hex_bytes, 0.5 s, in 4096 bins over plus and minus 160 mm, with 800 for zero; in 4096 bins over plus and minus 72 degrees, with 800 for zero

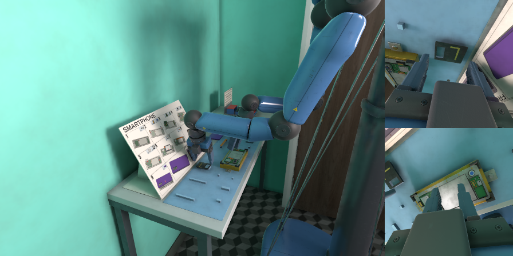R 169 463 928, -29 95 8, 70 16 70, 33. L 23 481 852, 15 94 30, -90 0 44, 70. Base. Camera 1309, -2 36 93, 100 5 0

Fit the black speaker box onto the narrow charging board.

95EDE275980F6EEBF3A367B67FC83980080080041E800800800
